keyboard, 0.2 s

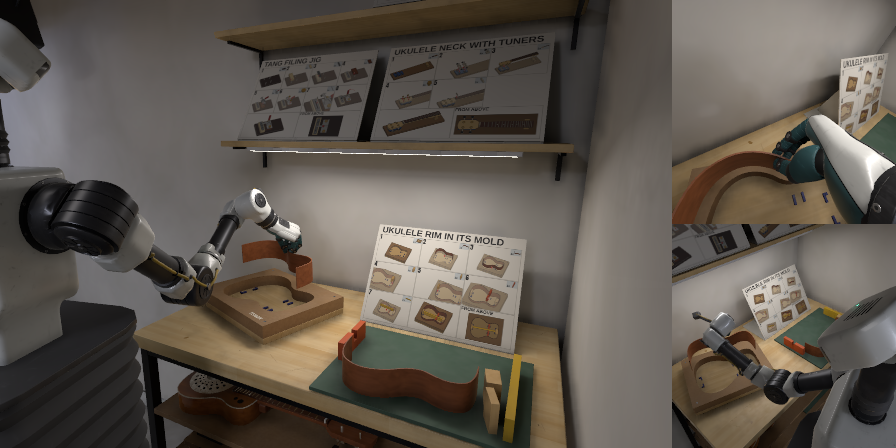R -154 358 1248, -6 90 43, 99 -1 17, 0, tips 16 39 125, 25 52 126, 6 53 125, -10 42 58, -21 41 52. Base. Camera 1414, 0 21 98, 100 0 0

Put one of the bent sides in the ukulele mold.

> d1 f7 k1 e1
